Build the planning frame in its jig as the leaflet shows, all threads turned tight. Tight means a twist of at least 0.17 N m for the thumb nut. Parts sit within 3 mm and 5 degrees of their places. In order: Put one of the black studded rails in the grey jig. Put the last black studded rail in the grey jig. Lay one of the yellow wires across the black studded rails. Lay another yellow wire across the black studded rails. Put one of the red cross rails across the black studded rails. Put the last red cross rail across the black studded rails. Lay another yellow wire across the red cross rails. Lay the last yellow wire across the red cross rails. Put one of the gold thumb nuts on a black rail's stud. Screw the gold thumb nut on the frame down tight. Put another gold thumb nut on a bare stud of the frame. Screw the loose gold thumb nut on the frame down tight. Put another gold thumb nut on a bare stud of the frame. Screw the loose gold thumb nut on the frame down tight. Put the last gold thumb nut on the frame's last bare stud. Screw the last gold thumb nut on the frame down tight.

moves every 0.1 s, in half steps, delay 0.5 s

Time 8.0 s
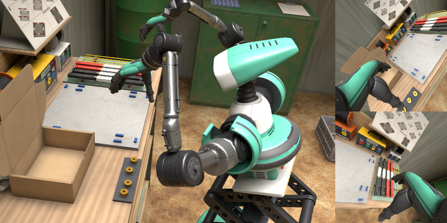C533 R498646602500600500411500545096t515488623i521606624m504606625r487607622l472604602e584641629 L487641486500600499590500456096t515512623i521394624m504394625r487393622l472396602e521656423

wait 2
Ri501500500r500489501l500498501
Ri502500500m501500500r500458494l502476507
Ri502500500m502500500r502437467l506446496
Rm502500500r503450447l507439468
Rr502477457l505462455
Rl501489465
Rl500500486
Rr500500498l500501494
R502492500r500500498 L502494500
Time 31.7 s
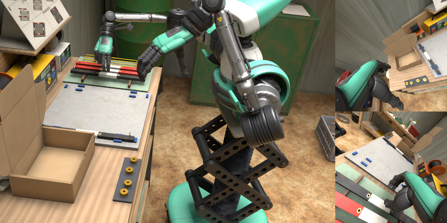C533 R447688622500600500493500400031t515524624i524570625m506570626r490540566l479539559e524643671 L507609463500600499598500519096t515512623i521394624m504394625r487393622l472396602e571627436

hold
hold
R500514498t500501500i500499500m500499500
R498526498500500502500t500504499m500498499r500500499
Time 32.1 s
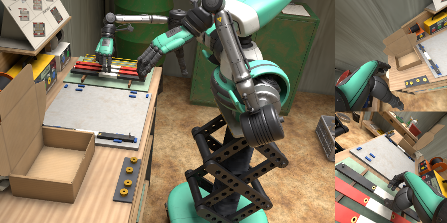C533 R447691627501600500493500400030t515525624i524570625m506570626r490540566l479539559e525644672 L507609463500600499598500519096t515512623i521394624m504394625r487393622l472396602e571627436

R498526500t500501500m500499500
R500520500
R500516500
R502514500t500499500
R502510500
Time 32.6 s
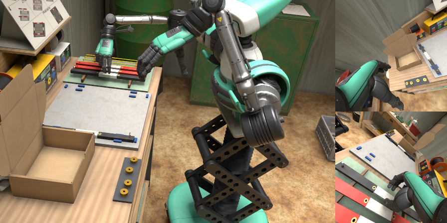C533 R447694626500600500493500400029t515525624i524569625m506569625r490540566l479539559e525644672 L507609463500600499598500519096t515512623i521394624m504394625r487393622l472396602e571627436

hold
hold
hold
Rt501506500i498498500m499497500
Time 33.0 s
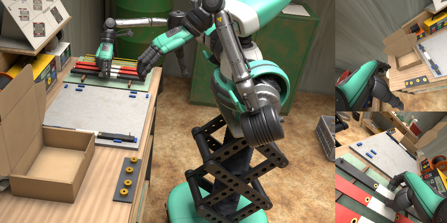C533 R446698626500600500493500400028t515526624i524569625m506569625r490540566l479539559e525646671 L507609463500600499598500519096t515512623i521394624m504394625r487393622l472396602e571627436

hold
Ri499497500
Rt501506500i500497500m499497500
Rt501507499
Rt500508499m499497500
Rt500508499i499497500
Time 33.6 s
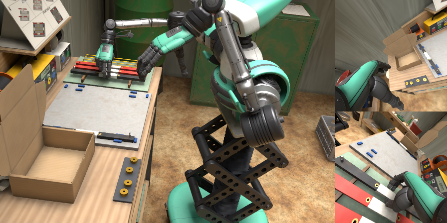C533 R447699626500600500493500400027t515526624i523568625m506568625r490540566l479539559e525646671 L507609463500600499598500519096t515512623i521394624m504394625r487393622l472396602e571627436

Rt500509498
Rt500507499
Rt500504499
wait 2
R501474490
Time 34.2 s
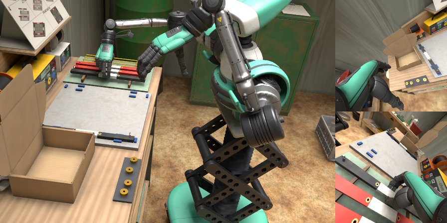C533 R447699626500600500493500400020t515531625i522567626m504566627r490540566l479539559e525646671 L507609463500600499598500519096t515512623i521394624m504394625r487393622l472396602e571627436

R502452474
R506462439
R509488409500500498500e479492484
R510502395
R509510401500498500500
R508522423
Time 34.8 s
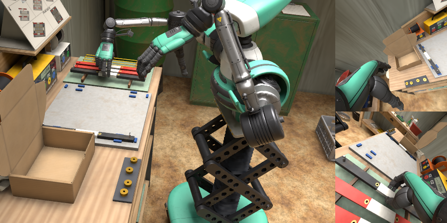C533 R447695625500600500493500400021t515530625i522566626m504566627r490540566l479539559e525646671 L507609463500600499598500519096t515512623i521394624m504394625r487393622l472396602e571627436

R506528449
R504518476
hold
hold
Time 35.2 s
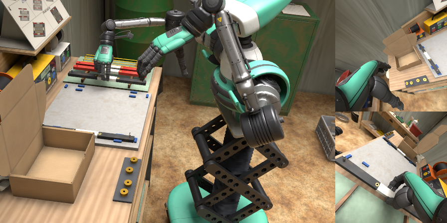C533 R448693606501600501493501400021t515530625i522566626m504566627r490540566l479539559e521644668 L507609463500600499598500519096t515512623i521394624m504394625r487393622l472396602e571627436

hold
R500500500
hold
hold
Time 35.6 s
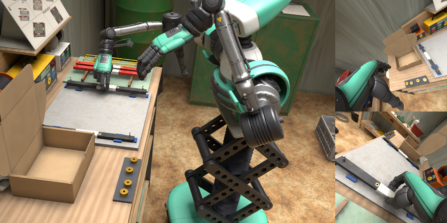C533 R449697596501600501494501400021t515530625i522566626m504566627r490540566l479539559e518646665 L507609463500600499598500519096t515512623i521394624m504394625r487393622l472396602e571627436

hold
hold
R500500498
R500502498502500500500
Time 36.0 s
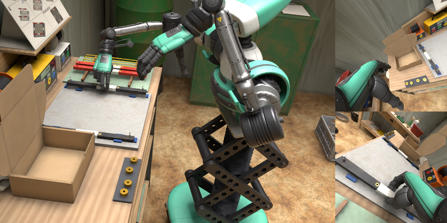C533 R449698596500600500494501400021t515530625i522566626m504566627r490540566l479539559e518646665 L507609463500600499598500519096t515512623i521394624m504394625r487393622l472396602e571627436

R500504498
R500504500
R500504500
R500504500
R502504500
R502504500500498500500
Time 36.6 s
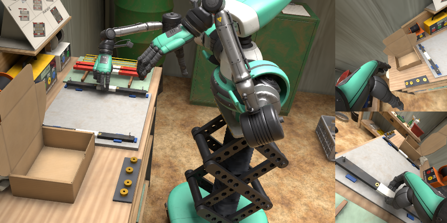C533 R449698596501600501494501400021t515530625i522566626m504566627r490540566l479539559e518646665 L507609463500600499598500519096t515512623i521394624m504394625r487393622l472396602e571627436

R500504500500496500500
R500502500500498500500
R500502500500504500500
hold
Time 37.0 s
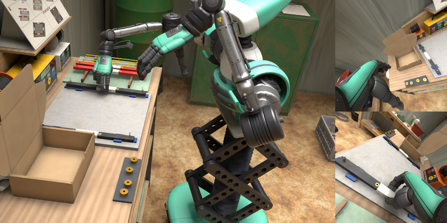C533 R449699596501600501494501400021t515530625i522566626m504566627r490540566l479539559e517647664 L507609463500600499598500519096t515512623i521394624m504394625r487393622l472396602e571627436

R502500500500500500500
R502500500
R500504500
R500504500
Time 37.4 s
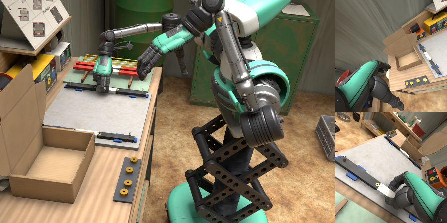C533 R449700596501600501495501400021t515530625i522566626m504566627r490540566l479539559e517647664 L507609463500600499598500519096t515512623i521394624m504394625r487393622l472396602e571627436

R500502500
hold
hold
Rt500501499m500498499
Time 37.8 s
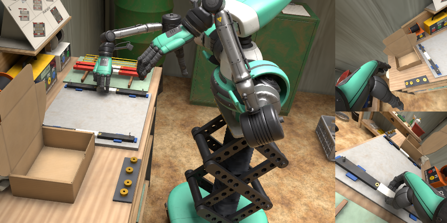C533 R449701596501600501494501400021t515530625i522566626m504566627r490540566l479539559e517647664 L507609463500600499598500519096t515512623i521394624m504394625r487393622l472396602e571627436

Rt500501500i500499500m500499500
Rt500499500i500501500m500501500
Ri500502500m500502500
Rt500499500i500503500m500503500
Rt500498500i500503500m500503500
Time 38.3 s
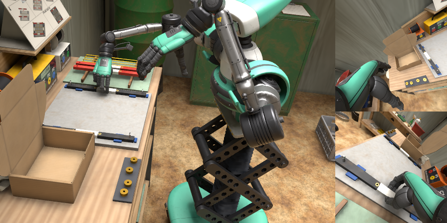C533 R449701596501600501494501400021t515529625i522566626m504566626r490540566l479539559e517648664 L507609463500600499598500519096t515512623i521394624m504394625r487393622l472396602e571627436

Rt500494500i500505500m500505500
Rt500495499i501502499m501502499
Rt500497499i502500499m502500499
Rt500500499
Ri501499500
Rm501499500
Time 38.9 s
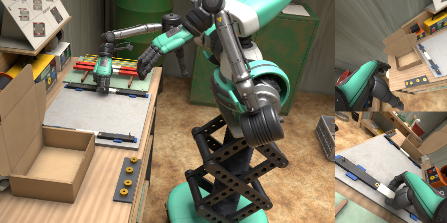C533 R449701596501600501494501400027t515527625i522570626m504569627r490540566l479539559e517648664 L507609463500600499598500519096t515512623i521394624m504394625r487393622l472396602e571627436

Ri500499500
hold
R500496500
R500472500
R500448504e502478504
R501436520e507474510
